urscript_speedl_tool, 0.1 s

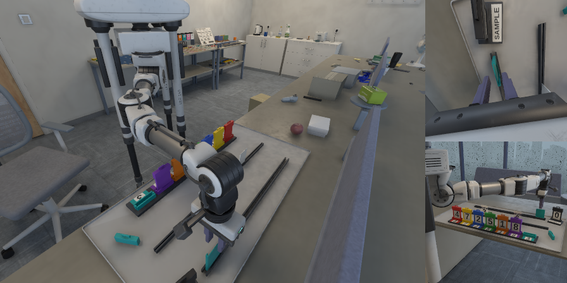R 17 464 252, -1 100 0, -79 -1 61, 26. Base. Camera 567, 1 56 83, 100 -2 0

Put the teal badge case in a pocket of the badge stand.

speedl(in_tool([0.001, 0.000, 0.040, 0.00, 0.00, 0.00]), a=5)
rq_move(195)
set_base([0.000, 0.000, 0.00])
